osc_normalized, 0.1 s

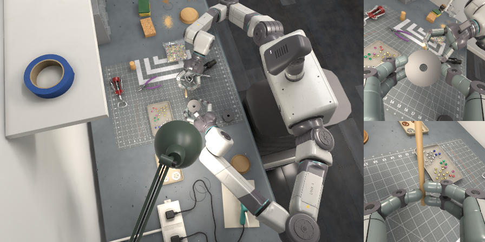R 549 -149 106, 53 59 -61, 84 -46 28, 2, tips 0 -12 129, 12 7 131, -12 7 131. L 538 -15 197, 15 -87 -48, -87 -34 35, 48, tips 0 32 145, 12 -33 147, -12 -33 146. Camera 699 396 1222, -8 -33 -94, -97 23 1

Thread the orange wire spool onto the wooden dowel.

[-0.035, -0.007, -0.001, 0.011, -0.009, 0.000, 1.00, 0.000, 0.000, 0.000, 0.000, 0.000, 0.000, 0.000, 0.000, 0.000, 0.005, -0.050, 0.041, -0.043, 0.017, 0.025, 0.46, 0.000, 0.000, 0.000, 0.000, 0.000, 0.000, 0.000, 0.000, 0.000]
